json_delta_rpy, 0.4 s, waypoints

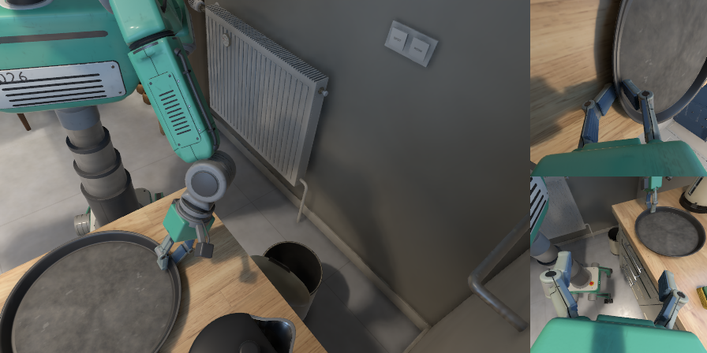R 362 -209 1109, 2 84 -54, 97 -15 -20, 116. L 538 184 925, 16 -46 -87, 28 -83 49, 14. Base. Camera 902 218 1547, -63 26 -73, 30 95 8

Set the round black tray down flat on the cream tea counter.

{"right": {"position": {"x": -0.1, "y": 0.1, "z": 0.1}, "rotation": {"roll": -0.1, "pitch": 0.0, "yaw": 0.0}}, "left": {"position": {"x": -5.8, "y": 16.6, "z": 31.8}, "grip": 0.18}, "base": {"forward": 0.1, "left": -0.1, "turn_left": 0.0}}
